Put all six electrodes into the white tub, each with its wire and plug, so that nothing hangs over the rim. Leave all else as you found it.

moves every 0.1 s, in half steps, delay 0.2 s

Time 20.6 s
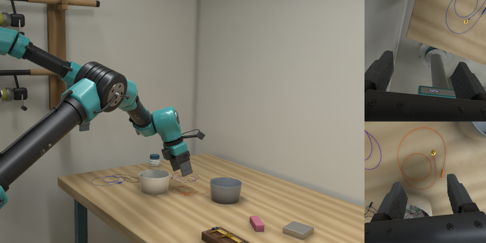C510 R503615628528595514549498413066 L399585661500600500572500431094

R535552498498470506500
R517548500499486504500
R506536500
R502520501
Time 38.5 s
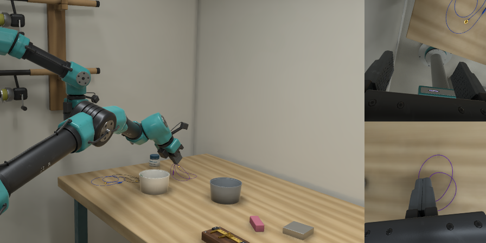C510 R496617675544578545572500431000 L399585661500600500572500431094

R498466495
R494438487499498502500
R491418479497496503500
R485408466488492508500
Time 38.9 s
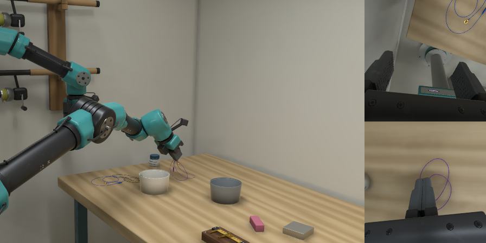C510 R496610673543578545573500431000 L399585661500600500572500431094

R479412454482488514500
R475418443479484516500
R469426435477482517500
R468450428477486515500
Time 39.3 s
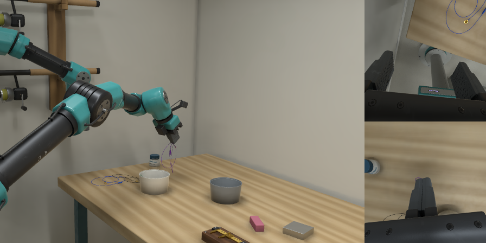C510 R492592665534585541577499436000 L399585661500600500572500431094

R466472421482488514500
R465488418484490513500
R465498418486490510500
R468516426488492508500
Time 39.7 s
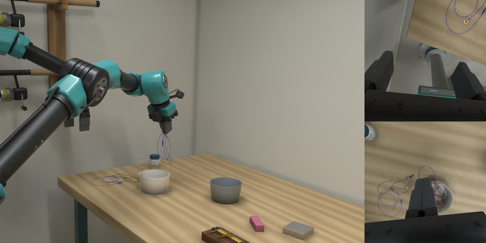C510 R484582647520593530584500446000 L399585661500600500572500431094

R475536441491494507500
R484554464492496505500
R494564487
R499570497
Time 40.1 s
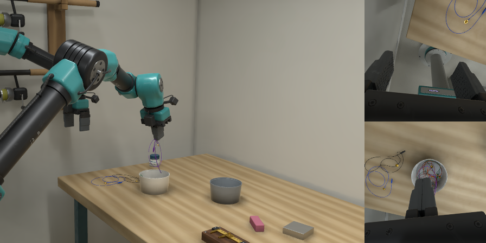C510 R478589635514596524587500450000 L399585661500600500572500431094

R500570500
R500570500
R501568498
R500570500
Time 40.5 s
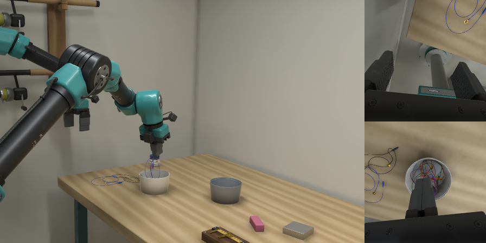C510 R478602635514596524587500450000 L399585661500600500572500431094

R500568500
R500562500
R500554500
R500536500
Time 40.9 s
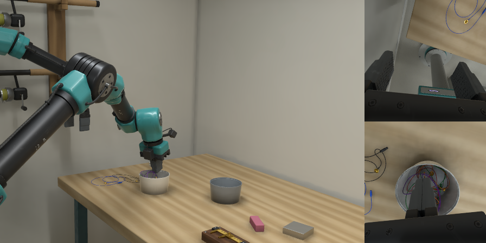C510 R478619634514596524587500450000 L399585661500600500572500431094

R500522500500500500512
R500508500
R500502500
hold
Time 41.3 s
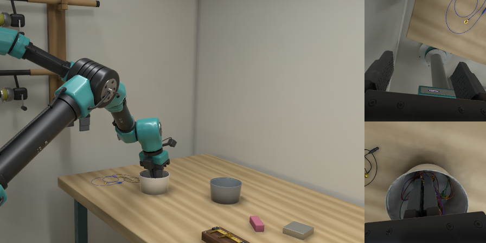C510 R478625634514596524587500450011 L399585661500600500572500431094

hold
hold
hold
hold
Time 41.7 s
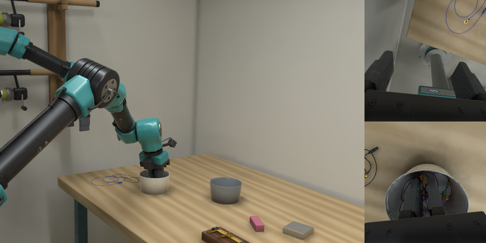C510 R478624634514596524587500450012 L399585661500600500572500431094

hold
hold
hold
hold
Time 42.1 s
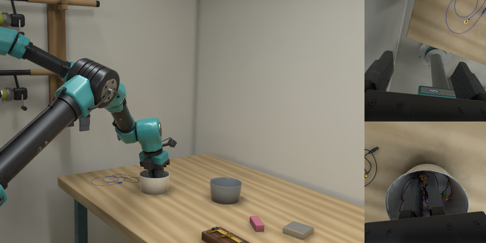C510 R478624634514596524587500450012 L399585661500600500572500431094

hold
R500486500 L511508498501504498463
R500468500 L524520492501508496500
R503440497500498500500 L544538485505516493500
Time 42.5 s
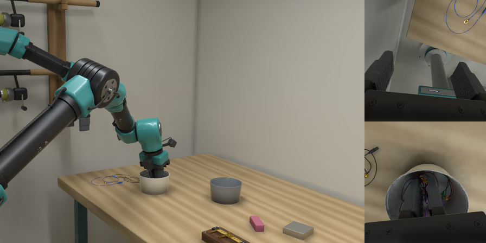C510 R478623634514596524587500450012 L400585661500600500571500430092

R508422490502494501540 L560550482506522489500
R528422472504484500540 L572558478507526488500
R547438454504472500540 L575562477509528488500
R561458440506464500540 L578564476509528488500
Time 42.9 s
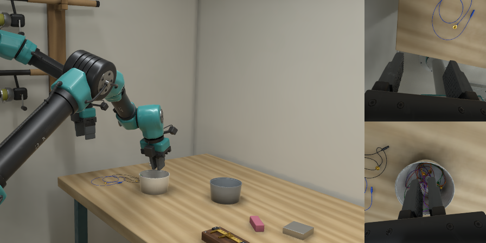C510 R481609632513596526590500455021 L412595657507600503560498420057

R563472434509460499539 L575560477508528486500
R569476430509458499500 L575562477508528486500
R569476432509458499500 L572562478507526488500
R569478430509458499500 L564566479506522489500
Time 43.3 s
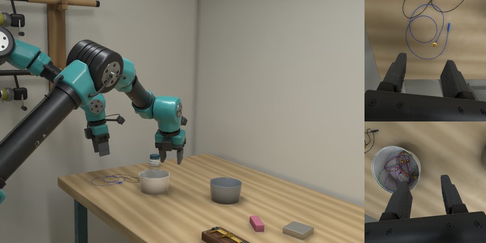C510 R495601617504594534599502483057 L429609652518598507541499409057

R567478429507458498500 L551566485505518491500
R558480438507462498500 L530558494502510494500
R550484446506468500500 L516550497501504496500
R536488462504478500500 L504534500
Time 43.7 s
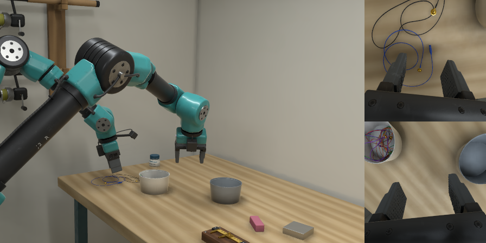C510 R509596602494591540599501514069 L440623648524597507529500404057

R524492477503486499500 L502522501
R509496488500492500500
R503500497 L500502500
hold
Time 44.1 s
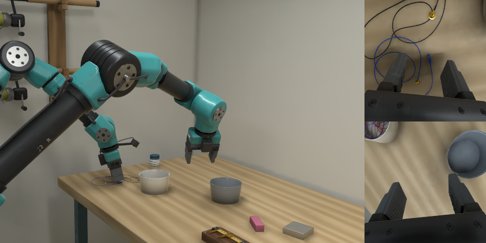C510 R515594596489590541597500526069 L440628648525597507528500404057

hold
L500502500
L501504498
L499508497
L500508496
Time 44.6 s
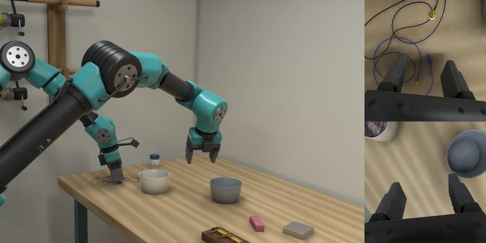C510 R515594597489591541596500526069 L440629648525597507528500404057

L501510498
L501510498
L500508500
L500508500
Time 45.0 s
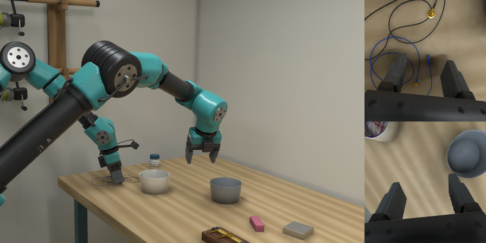C510 R515594597489591541596500526069 L440631648525597507528500404057

L500510500
L500510500
L500500500
hold
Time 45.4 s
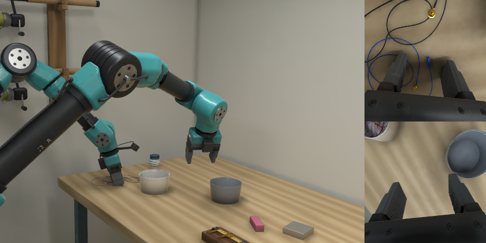C510 R515594597489591541596500526069 L440632647525597507528500404057

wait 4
L500502500
L500502500500500500460
L500502500500502500460
L500502500500502500460
L500502500500500500460
hold
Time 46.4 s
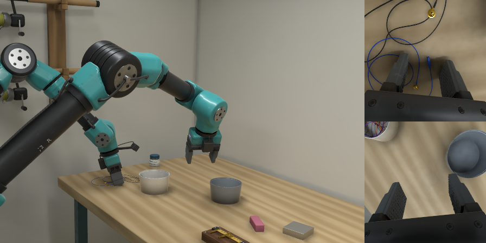C510 R514594597489591541596500526069 L440632647525597507528500404044

L500502500
hold
hold
hold
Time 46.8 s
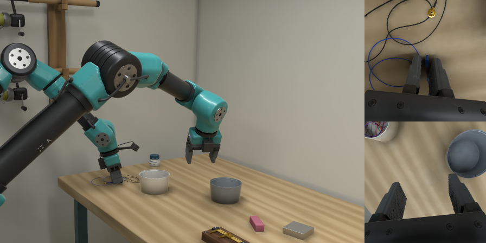C510 R515594596489591541596500526069 L440632647525597507528500404008

hold
hold
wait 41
L500502500500500500497
hold
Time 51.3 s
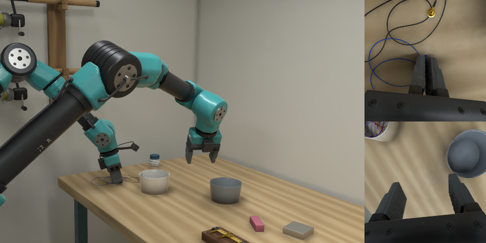C510 R515594597489591541596500526069 L440632647525597507528500404006

hold
hold
hold
hold
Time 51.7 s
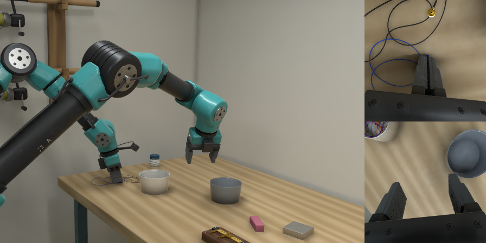C510 R515594597489591541596500526069 L440632647525597507528500404001

L501498498
L498490493
L494476487
L492460482
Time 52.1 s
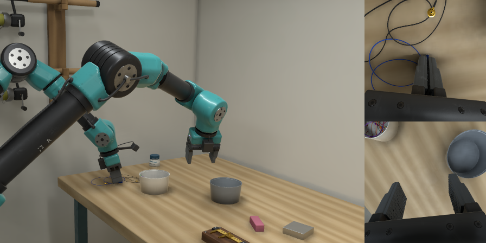C510 R515594597489591541596500526069 L440631647525597507528500404001

L491454477
L491454477
L492464482
L496474488
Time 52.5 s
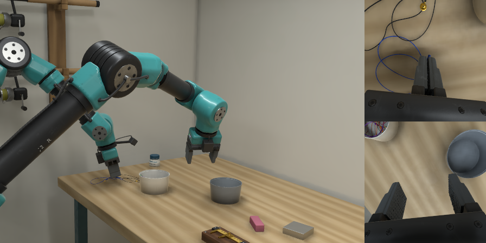C510 R515594597489591541596500526069 L438623643525597507528500404001

L498488493
L499496497
hold
hold
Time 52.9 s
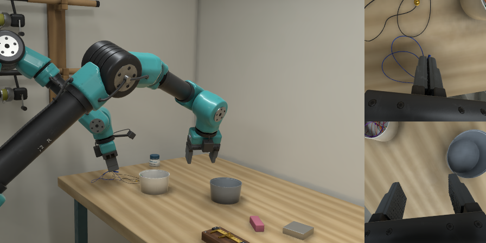C510 R515594597489591541596500526069 L437618641525597507528500404001

hold
hold
hold
hold
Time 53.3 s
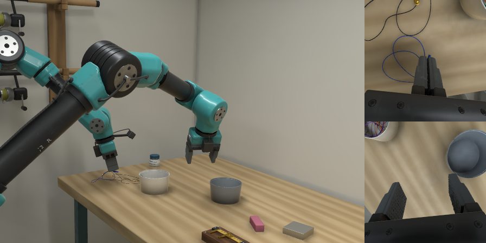C510 R515594597489591541596500526069 L437618641525597507528500404001

hold
hold
hold
L503484499
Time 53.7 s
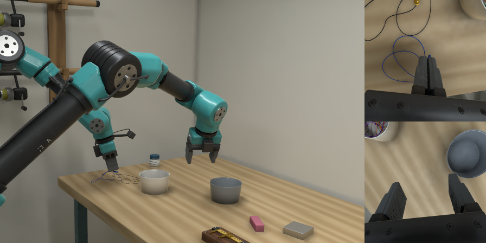C510 R515594597489591541596500526069 L437618641525597507528500404001

L505464498
L511436498
L520412497500498500500
L533400493500492500500
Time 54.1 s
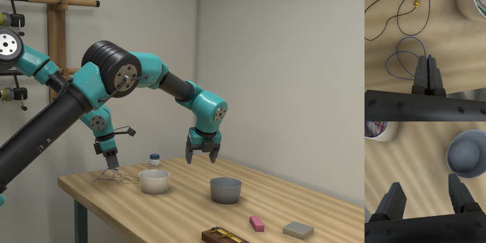C510 R515594597489591541596500526069 L438613640525597507528500404001

L546406492500488500500
L559410490501486498500
L566422489501486498500
L574446485500488500500
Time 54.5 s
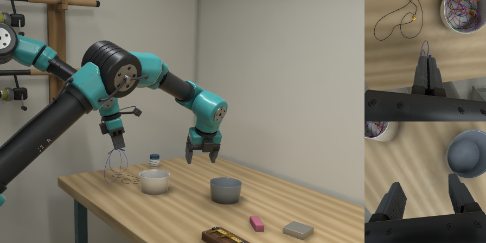C510 R515594597489591541596500526069 L447592639525596509534500406001

L583468484500490500500
L587484484501490498500
L587496484501492498500
L578514485501494498500
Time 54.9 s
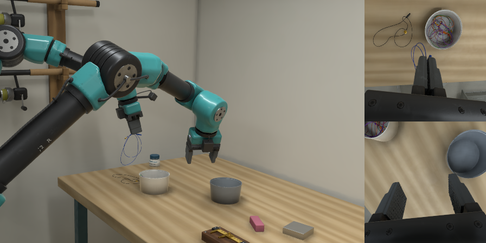C510 R515594597489591541596500526069 L464581636524596511543500410001

L564534488501494498500
L536552495
L513568499
L502572501
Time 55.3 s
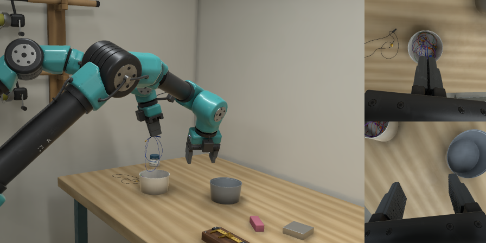C510 R515594597489591541596500526069 L479585633524596513547500412001

L500572500500500500500
L501574498
L500572500
L500570500
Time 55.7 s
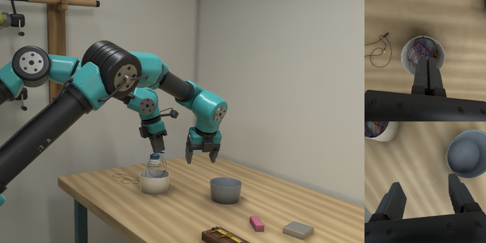C510 R515594597489591541596500526069 L480601633524596513547500412001

L500572500
L500562500
L500554500
L500538500
